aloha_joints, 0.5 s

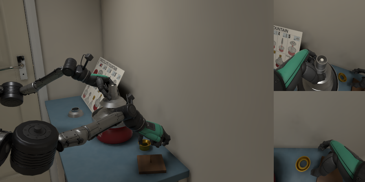R joints 79 26 -76 58 -135 49 -103, 745 -146 61, 18 35 -92, 89 -45 0, 78, tips 15 1 125, 24 93 125, 6 93 125, -10 40 66, -21 39 59. L joints 58 24 -38 95 23 -73 87, 673 73 202, 36 -56 -75, -85 -53 0, 28, tips 16 -17 124, 15 -75 125, 7 -45 63, -10 -43 56, -22 -42 51. Torso joints 221. Base. Camera 302 -835 567, 45 83 -33, 88 -48 0
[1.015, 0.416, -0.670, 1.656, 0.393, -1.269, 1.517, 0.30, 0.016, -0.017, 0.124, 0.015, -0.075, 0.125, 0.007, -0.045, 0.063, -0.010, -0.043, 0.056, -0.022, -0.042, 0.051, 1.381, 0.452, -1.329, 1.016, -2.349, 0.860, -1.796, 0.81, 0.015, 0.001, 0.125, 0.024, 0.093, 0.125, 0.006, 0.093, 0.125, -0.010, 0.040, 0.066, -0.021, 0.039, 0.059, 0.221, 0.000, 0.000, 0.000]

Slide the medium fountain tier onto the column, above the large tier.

[1.005, 0.428, -0.687, 1.651, 0.391, -1.245, 1.530, 0.14, 0.017, -0.043, 0.117, 0.018, -0.049, 0.119, 0.007, -0.045, 0.062, -0.011, -0.043, 0.056, -0.022, -0.042, 0.051, 1.380, 0.450, -1.329, 1.012, -2.349, 0.857, -1.797, 0.81, 0.015, 0.000, 0.124, 0.024, 0.093, 0.125, 0.006, 0.093, 0.125, -0.010, 0.040, 0.066, -0.021, 0.039, 0.060, 0.221, 0.000, 0.000, 0.000]
